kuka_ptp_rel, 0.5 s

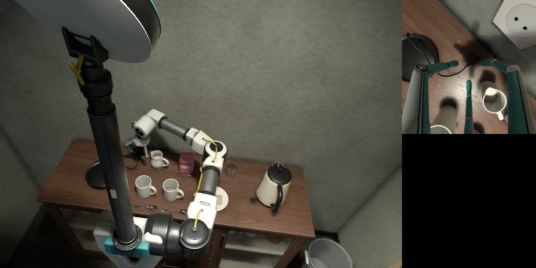R joints 92 11 -88 77 -100 72 -39, 619 164 99, 25 25 -94, 29 -94 -17, 61, tips 0 -37 199, 32 19 200, -32 19 200. Torso joints 302. Base. Camera -344 -215 1289, 70 3 -72, 11 -99 6

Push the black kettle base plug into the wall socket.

PTP_REL {A1 -1.50, A2 2.59, A3 0.68, A4 1.76, A5 -0.30, A6 -2.48, A7 2.08}
GRIP(61.5)
